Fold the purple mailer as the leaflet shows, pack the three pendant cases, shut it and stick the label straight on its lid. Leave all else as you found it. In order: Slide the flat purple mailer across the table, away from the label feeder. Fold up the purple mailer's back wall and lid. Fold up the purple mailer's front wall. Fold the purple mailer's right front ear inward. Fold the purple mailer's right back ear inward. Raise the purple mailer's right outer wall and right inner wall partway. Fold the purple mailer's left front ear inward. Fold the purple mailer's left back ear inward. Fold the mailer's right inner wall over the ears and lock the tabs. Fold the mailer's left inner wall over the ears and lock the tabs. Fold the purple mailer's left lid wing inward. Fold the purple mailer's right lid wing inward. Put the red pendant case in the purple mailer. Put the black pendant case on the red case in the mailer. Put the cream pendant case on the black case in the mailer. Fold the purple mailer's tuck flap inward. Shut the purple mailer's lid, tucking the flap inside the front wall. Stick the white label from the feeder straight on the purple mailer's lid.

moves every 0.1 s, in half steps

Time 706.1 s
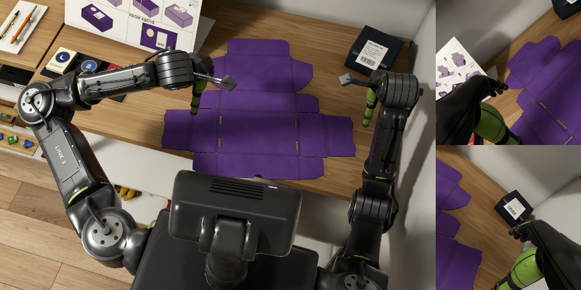C561 R599736407500600499529501596096t515488623i521606624m504606625r487607622l472604602e592749342 L497722408500600500470500405096t515512623i521394624m504394625r487393622l472396602e417700382

R500498498 L500498498
B499503499
B496511498
B491522496
B486533494
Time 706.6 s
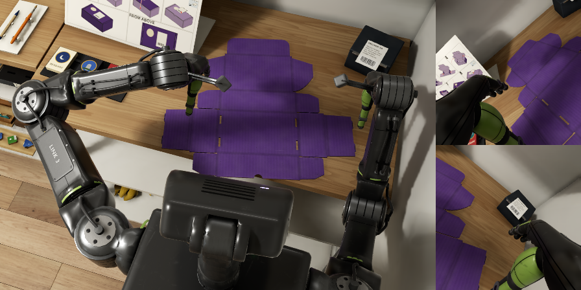C561 R595737406499600499530501595096t515488623i521606624m504606625r487607622l472604602e588749341 L493722407499600500469500405096t515512623i521394624m504394625r487393622l472396602e413700382

B483542493
B480549492
B478555490
B476559489
B476561489
